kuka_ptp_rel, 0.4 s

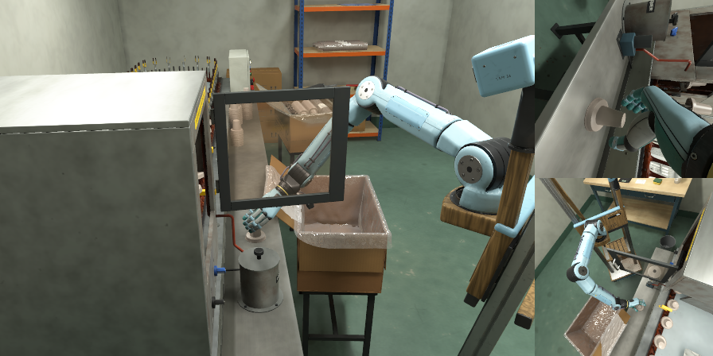R joints 23 73 28 86 -119 -35 -22, 893 56 802, 66 31 -69, -43 90 0, 66, tips 15 6 125, 21 88 126, 4 87 126, -12 87 122, -28 89 109. Torso joints 703. Camera -39 1036 1574, 61 -68 -41, -75 -66 -2

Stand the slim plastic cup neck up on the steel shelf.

PTP_REL {A1 1.81, A2 -9.26, A3 0.64, A4 6.70, A5 -0.17, A6 -1.43, A7 3.43}
GRIP(75.0)
SET_index({index_x 0.0, index_y 1.0, index_z 0.0})
SET_middle({middle_x 0.0, middle_y 1.4, middle_z 0.0})
SET_ring({ring_x 0.0, ring_y 1.4, ring_z 0.0})
SET_little({little_x -0.6, little_y 3.5, little_z -1.6})
SET_torso({t1 1.8})
